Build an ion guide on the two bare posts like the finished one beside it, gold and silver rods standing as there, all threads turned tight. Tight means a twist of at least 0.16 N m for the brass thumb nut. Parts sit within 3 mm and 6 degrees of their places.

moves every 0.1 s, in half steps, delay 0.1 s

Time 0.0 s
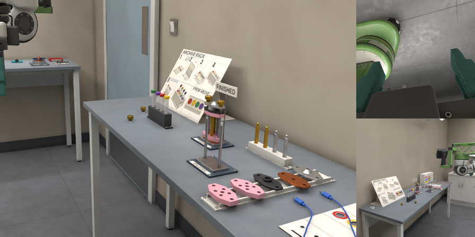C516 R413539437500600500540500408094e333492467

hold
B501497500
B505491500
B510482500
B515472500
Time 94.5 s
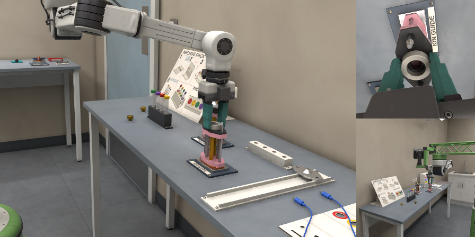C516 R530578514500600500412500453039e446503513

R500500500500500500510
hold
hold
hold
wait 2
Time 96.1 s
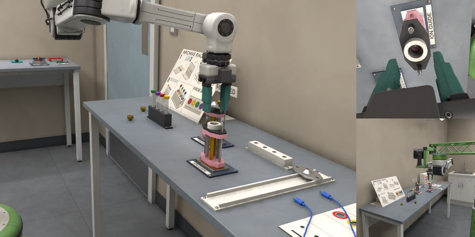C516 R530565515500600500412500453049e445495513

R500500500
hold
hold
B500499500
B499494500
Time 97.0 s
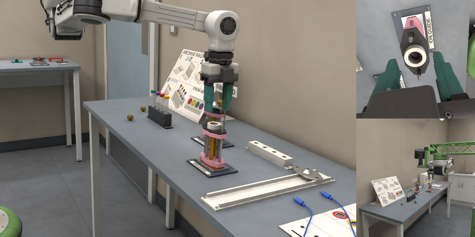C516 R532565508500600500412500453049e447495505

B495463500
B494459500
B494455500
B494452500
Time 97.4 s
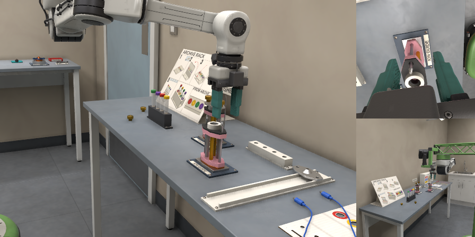C516 R537565491500600500412500453049e452495488

B493451500
B493450500
B493450500
B493451500
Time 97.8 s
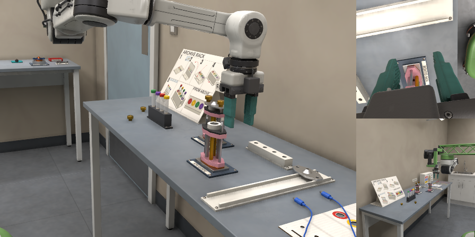C516 R543565470500600500412500453049e458495466

B493453500
B494456500
B495459500
B495464500
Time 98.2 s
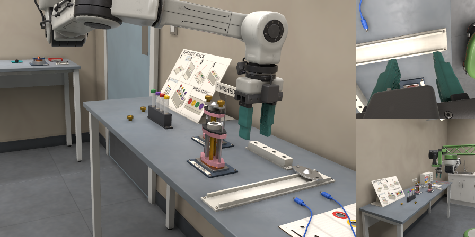C516 R548565450500600500412500453049e463495447

B495470500
B496475500
B498481500
B499488500
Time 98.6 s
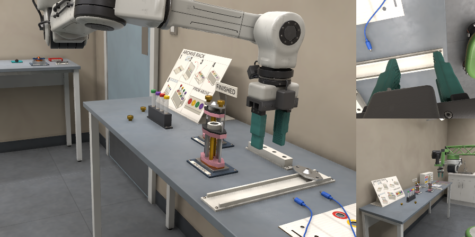C516 R552565438500600500412500453049e466495436

hold
hold
hold
hold
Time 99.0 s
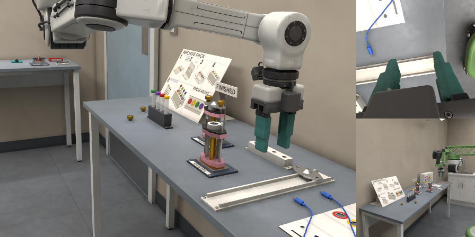C516 R552565436500600500412500453049e467495435

R514508520500500500514
R531516544
R548528567500502500500
R555534579e561520533
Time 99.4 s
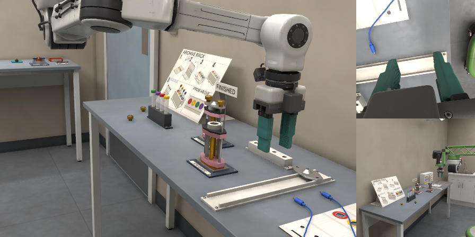C516 R557567442500600500412500453049e473498438

R561538587e567520542
R563538589500502500500e568524547
R563538589e572528554
R563538591e568530559
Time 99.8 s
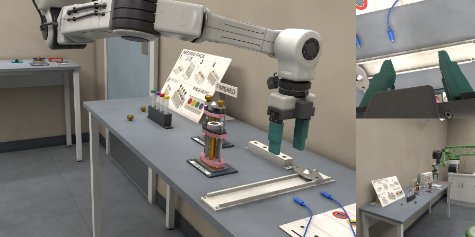C516 R569575460500600500411500455063e487503448

R562538590e569532564
R561538587499502499500e566534570
R561540587e562534577
R563538589500502500500e561532587
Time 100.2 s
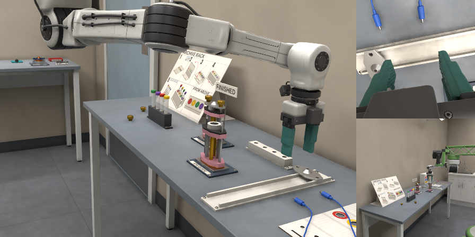C516 R582584479500600500410500456063e502510463

R560538586501502499500
R555538579
R538542556
R523542531499502499500
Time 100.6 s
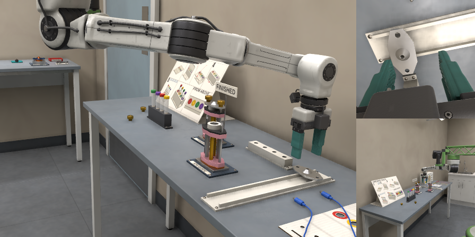C516 R594592497500600501410500456063e512518482

R509534511
R503522503
hold
hold
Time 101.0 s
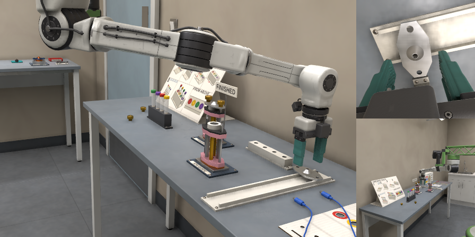C516 R596599499500600500410500457063e513522486

R500498500
hold
hold
R500516500
R501532499
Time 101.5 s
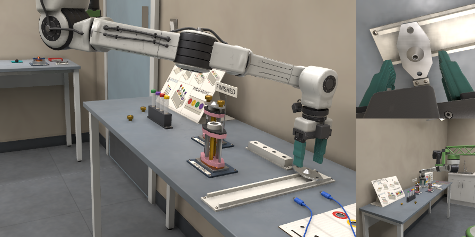C516 R596600499500600500410500457063e513522486

R501538499
R501530499500500500460
R500520500500500500460
R499512501500500500460
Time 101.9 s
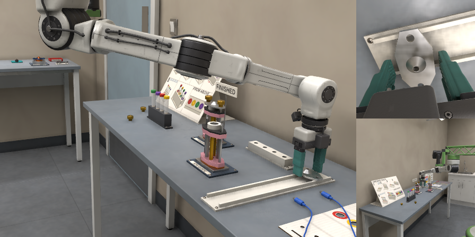C516 R597606499500600500410500457062e513527490

hold
hold
R499508499500500500460
R499508499500500500490
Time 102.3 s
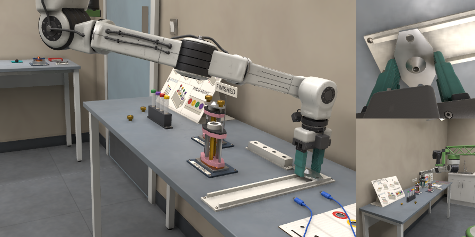C516 R597606499500600500410500457050e513527490

R499508499500500500490
R499508499500500500490
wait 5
R496484499e498480485
R490460502
R471442506
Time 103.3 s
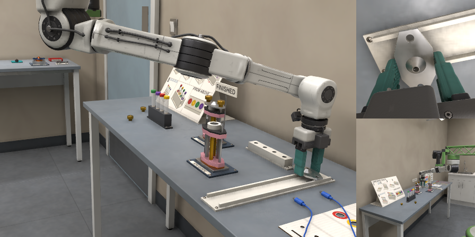C516 R596602499500600500410500457050e513523487

R448442513500498500500
R432444517
R419442521501498501500
R409444523
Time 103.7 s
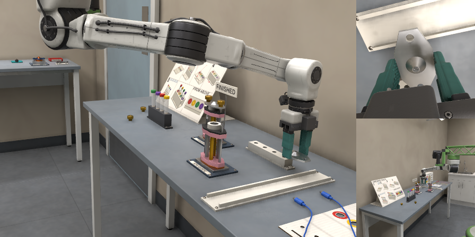C516 R583591502501600500410500456050e505513469

R408444522501498501500e453436436
R409442523
R408442525
R406442524499498501500
